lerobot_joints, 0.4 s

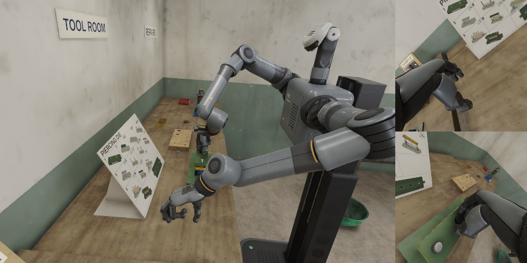R joints 120 16 -122 83 -73 78 -35, 495 4 141, 3 0 -100, 36 -93 1, 29, tips 17 24 124, 26 69 124, 6 70 124, -13 40 66. L joints 32 104 -64 120 46 -27 62, 520 420 113, 0 0 -100, -100 -4 0, 65, tips 17 -6 123, 27 -87 125, 6 -87 125, -13 -40 66. Torso joints 688. Base. Camera 451 976 633, 7 -92 -38, -99 -10 6
{"right_j1.pos": 120.2, "right_j2.pos": 16.5, "right_j3.pos": -122.3, "right_j4.pos": 83.5, "right_j5.pos": -73.1, "right_j6.pos": 78.2, "right_j7.pos": -34.9, "right_grip.pos": 30, "right_thumb_x.pos": 16.7, "right_thumb_y.pos": 23.9, "right_thumb_z.pos": 123.6, "right_index_x.pos": 25.6, "right_index_y.pos": 69.2, "right_index_z.pos": 124.3, "right_middle_x.pos": 5.6, "right_middle_y.pos": 69.9, "right_middle_z.pos": 124.4, "right_ring_x.pos": -13.1, "right_ring_y.pos": 40.1, "right_ring_z.pos": 66.4, "left_j1.pos": 31.5, "left_j2.pos": 104.5, "left_j3.pos": -63.7, "left_j4.pos": 119.9, "left_j5.pos": 46.1, "left_j6.pos": -27.5, "left_j7.pos": 62.5, "left_grip.pos": 68, "left_thumb_x.pos": 17.0, "left_thumb_y.pos": -5.8, "left_thumb_z.pos": 123.4, "left_index_x.pos": 27.3, "left_index_y.pos": -87.4, "left_index_z.pos": 124.8, "left_middle_x.pos": 5.6, "left_middle_y.pos": -87.3, "left_middle_z.pos": 124.8, "left_ring_x.pos": -13.1, "left_ring_y.pos": -40.2, "left_ring_z.pos": 66.4, "t1.pos": 687.9, "forward.pos": 0.0, "left.pos": 0.0, "turn_left.pos": 0.0}

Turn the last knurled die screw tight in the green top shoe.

{"right_j1.pos": 119.7, "right_j2.pos": 16.3, "right_j3.pos": -122.4, "right_j4.pos": 82.5, "right_j5.pos": -72.4, "right_j6.pos": 78.8, "right_j7.pos": -34.4, "right_grip.pos": 23, "right_thumb_x.pos": 16.7, "right_thumb_y.pos": 25.2, "right_thumb_z.pos": 123.7, "right_index_x.pos": 25.3, "right_index_y.pos": 62.9, "right_index_z.pos": 124.3, "right_middle_x.pos": 5.6, "right_middle_y.pos": 64.0, "right_middle_z.pos": 124.4, "right_ring_x.pos": -13.2, "right_ring_y.pos": 40.0, "right_ring_z.pos": 66.2, "left_j1.pos": 31.5, "left_j2.pos": 104.4, "left_j3.pos": -63.7, "left_j4.pos": 119.9, "left_j5.pos": 46.1, "left_j6.pos": -27.6, "left_j7.pos": 62.4, "left_grip.pos": 68, "left_thumb_x.pos": 16.9, "left_thumb_y.pos": -5.9, "left_thumb_z.pos": 123.5, "left_index_x.pos": 27.4, "left_index_y.pos": -87.2, "left_index_z.pos": 124.8, "left_middle_x.pos": 5.6, "left_middle_y.pos": -88.1, "left_middle_z.pos": 124.1, "left_ring_x.pos": -13.3, "left_ring_y.pos": -40.2, "left_ring_z.pos": 66.5, "t1.pos": 687.9, "forward.pos": -0.1, "left.pos": 0.0, "turn_left.pos": 0.0}
